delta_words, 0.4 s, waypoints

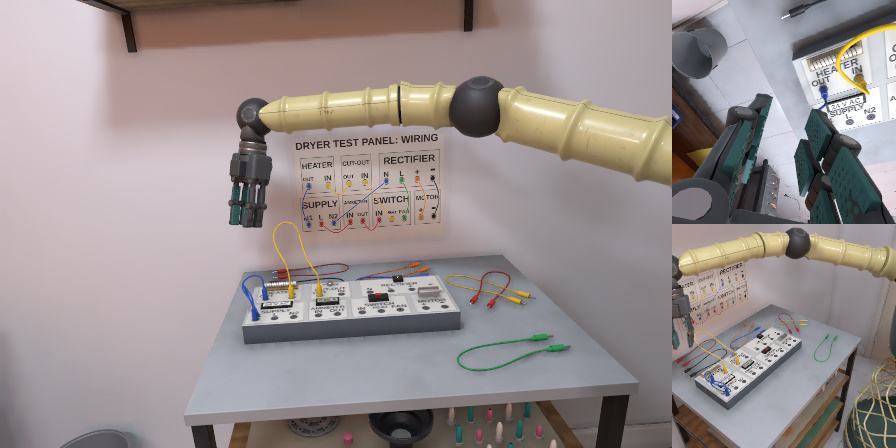R -225 277 960, -17 96 -23, 80 0 -60, 33. Camera 499, -2 30 95, 100 6 0

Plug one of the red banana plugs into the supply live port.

R left 9 down 17 away 42 tipnear 2 cw 24 tipleft 3
